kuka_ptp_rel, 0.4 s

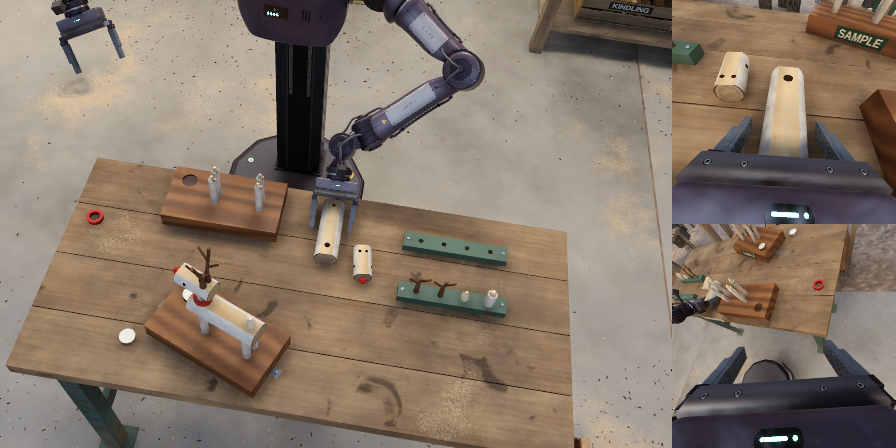R joints 67 134 -72 122 -46 43 -94, 318 -457 261, 52 44 -73, 32 -89 -31, 110. L joints 70 54 -118 110 12 -55 -83, 544 188 20, 81 1 -59, 1 -100 0, 89. Torso joints 740. Base. Camera 1550 259 1547, -55 -3 -83, -15 99 6

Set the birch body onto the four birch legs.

L: GRIP(49.2)
